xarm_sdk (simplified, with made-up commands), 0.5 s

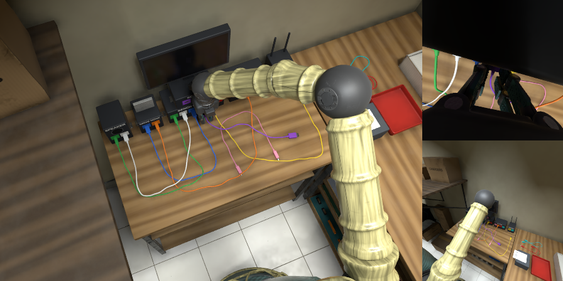R 800 -60 64, 7 0 -100, 1 -100 0, 20. Camera 207 136 1320, 36 -13 -92, -36 -93 -1
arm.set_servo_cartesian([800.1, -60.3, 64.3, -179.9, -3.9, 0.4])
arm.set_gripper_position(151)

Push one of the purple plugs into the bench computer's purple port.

arm.set_servo_cartesian([807.9, -60.8, 64.0, -179.9, -5.1, 0.4])
arm.set_gripper_position(3)
